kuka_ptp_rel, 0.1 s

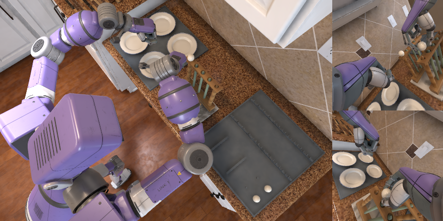R joints 114 13 -68 87 58 -85 45, 572 73 304, 0 0 -100, 91 41 0, 23, tips 14 27 124, 24 64 126, 6 65 125, -10 43 56. L joints 101 59 -55 95 81 -63 3, 604 244 302, 17 -10 -98, -85 49 -19, 0, tips 35 -65 102, 21 -42 63, 5 -41 64, -10 -38 59. Torso joints 419. Base. Camera 273 -269 1118, 19 27 -94, 74 -67 -5

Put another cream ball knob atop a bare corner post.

R: PTP_REL {A1 0.06, A2 -0.85, A3 -0.34, A4 -0.69, A5 -0.26, A6 0.22, A7 0.29}
R: GRIP(7.0)
